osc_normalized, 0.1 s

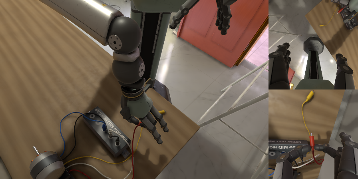R 609 -125 105, 15 20 -97, 55 79 26, 6, tips 0 -14 129, 23 79 144, 0 10 131, -23 80 144. L 409 43 346, 0 0 -100, 0 -100 0, 126, tips 0 76 145, 23 -74 147, 0 -74 147, -23 -74 147. Base. Camera 878 -200 634, -61 10 -78, 7 100 7

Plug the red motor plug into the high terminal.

[-0.045, -0.100, 0.013, -0.083, -0.129, 0.069, 1.00, 0.000, 0.000, 0.000, 0.000, -0.006, 0.002, 0.000, 0.000, 0.000, 0.000, 0.000, 0.000, 0.000, 0.000, 0.000, 0.000, 0.000, 0.000, -1.00, 0.000, 0.000, 0.000, 0.000, 0.000, 0.000, 0.000, 0.000, 0.000, 0.000, 0.000, 0.000, 0.000, 0.000, 0.000]
